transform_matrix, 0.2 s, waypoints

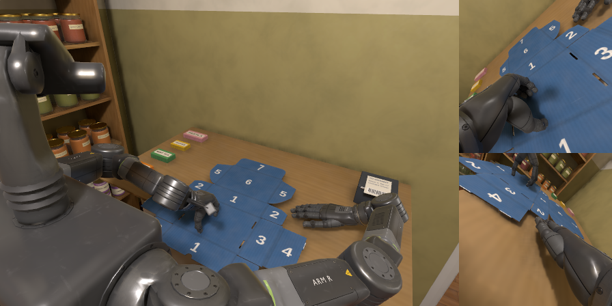R 564 -310 840, 0 26 -97, 2 97 26, 30, tips 56 104 74, 27 143 97, 5 154 102, -17 144 98, -39 121 88. L 400 8 882, 9 -1 -100, -100 1 -9, 62, tips 15 -9 124, 21 -86 126, 4 -85 125, -12 -86 122, -27 -88 109. Base. Camera -98 -350 1469, 76 43 -49, 49 -87 1
right matrix: -1.000 0.022 0.004 0.564 0.023 0.966 0.257 -0.310 0.002 0.257 -0.966 0.840; gripper: 0.030; thumb: 0.056 0.104 0.074; index: 0.027 0.143 0.097; middle: 0.005 0.154 0.102; ring: -0.017 0.144 0.098; little: -0.039 0.121 0.088
left matrix: -0.007 -0.996 0.088 0.400 -1.000 0.006 -0.008 0.008 0.007 -0.088 -0.996 0.882; gripper: 0.062; thumb: 0.015 -0.009 0.124; index: 0.021 -0.086 0.126; middle: 0.004 -0.085 0.125; ring: -0.012 -0.086 0.122; little: -0.027 -0.088 0.109
base: 0.000 0.000 0.000

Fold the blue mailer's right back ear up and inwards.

right matrix: -1.000 0.022 0.004 0.565 0.022 0.966 0.256 -0.309 0.002 0.256 -0.967 0.840; ring: -0.017 0.145 0.098; little: -0.040 0.123 0.085
left matrix: -0.007 -0.982 0.191 0.397 -1.000 0.007 -0.002 0.008 0.001 -0.191 -0.982 0.879; gripper: 0.063; thumb: 0.015 -0.008 0.125; index: 0.021 -0.087 0.126; middle: 0.004 -0.086 0.125; little: -0.028 -0.088 0.109
